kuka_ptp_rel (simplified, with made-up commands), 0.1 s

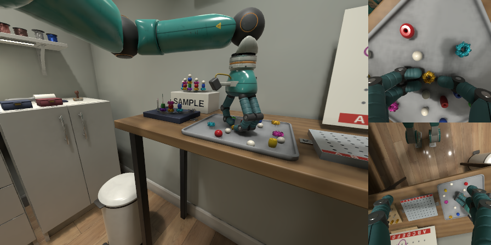R joints 144 40 -70 100 120 -98 6, 370 41 1045, 0 0 -100, 0 100 0, 126, tips 0 -75 146, 12 74 147, -12 74 147. L joints 93 70 -59 108 -93 91 121, 503 219 809, 1 0 -100, 48 88 0, 24, tips 0 21 129, 12 -20 131, -12 -20 131. Torso joints 360. Base. Camera 158 67 928, 67 68 -28, 71 -70 0

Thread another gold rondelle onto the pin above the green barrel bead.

L: PTP_REL {A1 -0.11, A2 -0.09, A3 -0.08, A4 -0.06, A5 -0.14, A6 -0.12, A7 -0.01}
L: GRIP(14.7)
L: SET_thumb({thumb_x 0.0, thumb_y -3.0, thumb_z 0.0})
L: SET_index({index_x 0.0, index_y 2.6, index_z 0.0})
L: SET_middle({middle_x 0.0, middle_y 2.6, middle_z 0.0})
